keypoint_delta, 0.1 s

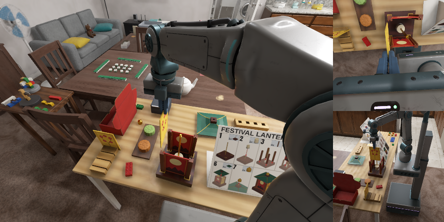R -9 346 366, -1 100 -1, 97 0 -24, 2. Base. Camera 725, 0 69 72, 100 0 0

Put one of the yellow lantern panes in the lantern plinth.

R508515500507501500498500501 B500500500
